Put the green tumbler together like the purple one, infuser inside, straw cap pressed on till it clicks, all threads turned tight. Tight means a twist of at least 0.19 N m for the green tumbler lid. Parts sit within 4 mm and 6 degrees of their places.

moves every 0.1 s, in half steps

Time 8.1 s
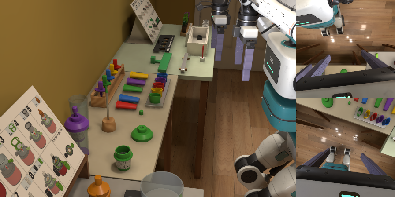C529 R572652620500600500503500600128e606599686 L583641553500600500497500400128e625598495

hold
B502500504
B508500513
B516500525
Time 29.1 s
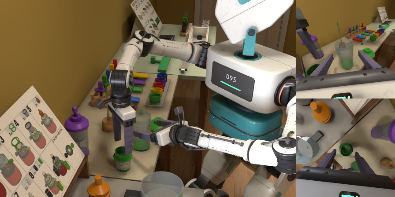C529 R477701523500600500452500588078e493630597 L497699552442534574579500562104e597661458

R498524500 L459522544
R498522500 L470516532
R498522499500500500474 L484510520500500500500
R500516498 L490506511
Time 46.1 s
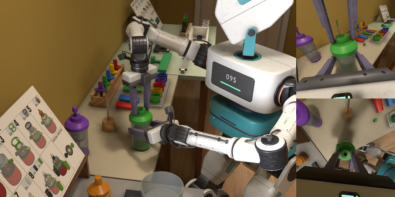C529 R493684557500600500575500566050e490626631 L490703559442535574579500562078e587663464

hold
hold
hold
hold
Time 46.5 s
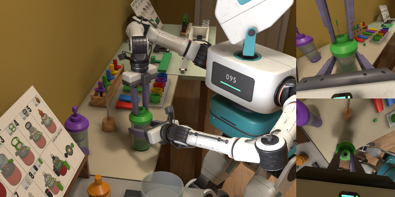C529 R493684557500600500575500566039e490626631 L490703559442535574579500562078e587663464

R500500500500506500500
R500500500500530500500
R500500500500558500500
R500500500500580500500
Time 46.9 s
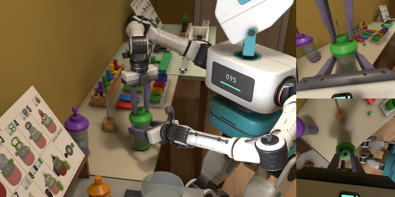C529 R493684557500600500592500540039e490625631 L490703559442535574579500561078e587663464

R502500500500594500500e508480500
R502500500500600500500
R502500500500600500500
R500500500500600500500
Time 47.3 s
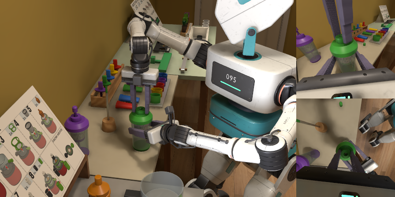C529 R493684557500600500594500466039e492621632 L490703559442534574579500561078e587663464

R500500500500600500500e510480500
R500500500500602500500
R500500500500602500500
R500500500500600500500e513480501
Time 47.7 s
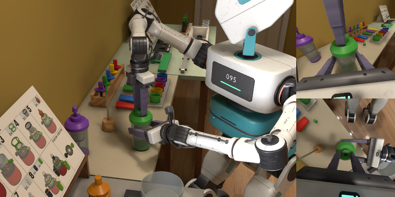C529 R493684557500600500543500410039e494618632 L490703559442535574579500561078e587663464

R502500500500600500500
R502500500500602500500
R500500500500600500500
R500500500500590500500e514478499
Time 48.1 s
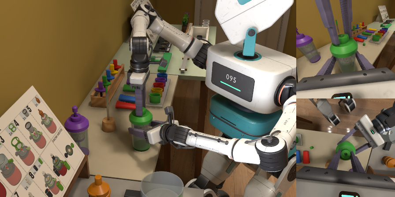C529 R493684557500600500471500404039e496613631 L490703559443534574579500561078e587664464

R500500500500574500500
R498500500500544500500
hold
L498500499500496500504
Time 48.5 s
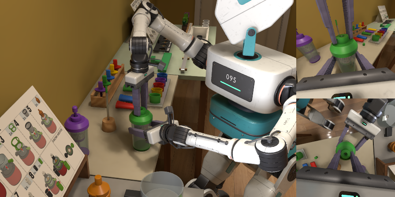C529 R493684557500600500448500414039e498611631 L490703559444535575580500560077e587664464

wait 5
R500500500500504500511
hold
hold
hold
hold
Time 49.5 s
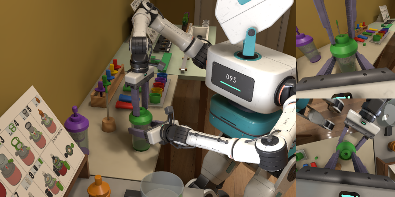C529 R493684557500600500447500415050e498611631 L490703559442534574579500562077e587664464

hold
L500500500500500500500
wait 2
R500486500
R499470502500500500484
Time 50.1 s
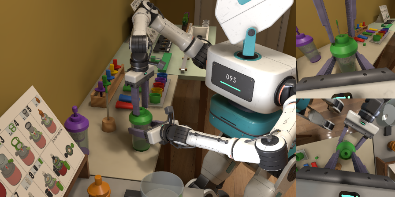C529 R493682557500600500447500415050e498610631 L490703559442534574579500562077e587663464

R487452513500502500500
R470442528500506500500
R450452549500510500500
R436470562500512500500
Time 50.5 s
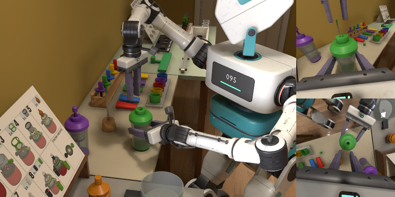C529 R484671565500600500442500418034e500610637 L490703559442534574579500562077e587664464

R430480568500512500500e503512547
R430482568500512500500e503510540
R430480568500512502500
R430480568502512501500
